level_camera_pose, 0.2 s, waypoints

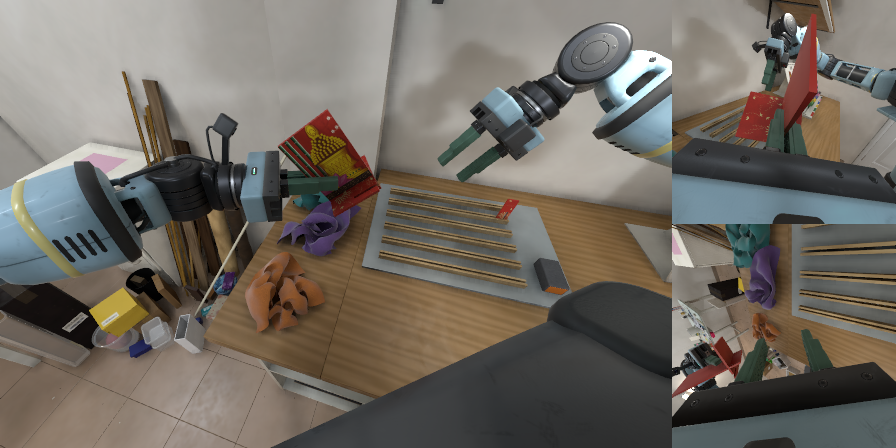R 220 265 393, -60 80 -2, 80 60 -2, 48. L -10 233 308, 99 4 15, 15 0 -99, 3. Base. Camera 511, 0 73 68, 100 0 0
R555566348440580498580560498048 L498558327599504515515500401003 B500500500

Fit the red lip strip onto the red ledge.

R567572352451587500587549494048 L497558327599505515515499401000
